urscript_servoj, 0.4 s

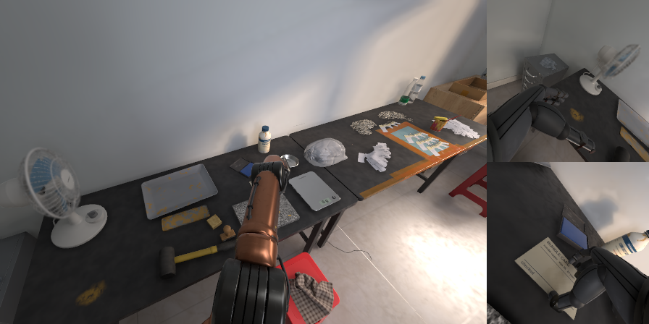R joints 80 70 -19 44 -108 -35 91, 144 -798 10, -2 3 -100, 70 -71 -3, 40, tips 13 5 101, 13 78 101, 5 37 54, -9 34 48. L joints 5 38 -13 125 108 45 -74, 472 84 256, 1 -94 -34, -92 -14 36, 81, tips 13 10 103, 18 -89 104, 3 -89 105, -11 -90 102. Torso joints 173. Camera 8 -79 819, 25 -69 -68, -94 -33 0
servoj([1.3957, 1.2267, -0.3312, 0.7693, -1.8836, -0.6044, 1.5887]) # right
rq_move(127) # right
set_thumb([0.013, 0.005, 0.101]) # right
set_index([0.013, 0.078, 0.101]) # right
set_middle([0.005, 0.037, 0.054]) # right
set_ring([-0.009, 0.034, 0.048]) # right
servoj([0.0822, 0.6554, -0.2189, 2.1732, 1.8766, 0.7847, -1.2991]) # left
rq_move(0) # left
set_thumb([0.013, 0.010, 0.103]) # left
set_index([0.018, -0.089, 0.104]) # left
set_middle([0.003, -0.089, 0.105]) # left
set_ring([-0.011, -0.090, 0.102]) # left
set_torso([0.173])

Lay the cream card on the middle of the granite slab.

servoj([1.3926, 1.0032, -0.2562, 1.1240, -1.7804, -0.5431, 1.3542]) # right
rq_move(175) # right
set_thumb([0.013, 0.011, 0.100]) # right
set_index([0.013, 0.068, 0.101]) # right
set_middle([0.005, 0.038, 0.052]) # right
set_ring([-0.009, 0.035, 0.047]) # right
